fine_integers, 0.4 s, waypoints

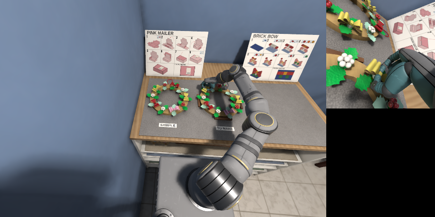R 611 -81 898, -2 6 -100, 55 83 4, 2, tips 16 28 90, 15 49 91, 6 38 53. Base. Camera 13 162 1504, 58 3 -81, 6 -100 0
61124,-8054,89753,-8957,-29764,-752,232,1550,2848,9029,1525,4879,9149,556,3801,5295,0,0,0

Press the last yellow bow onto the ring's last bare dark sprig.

61106,-8095,88370,-8843,-29783,-858,38,1705,4394,8142,1873,3382,8170,556,3752,5360,3,15,-1
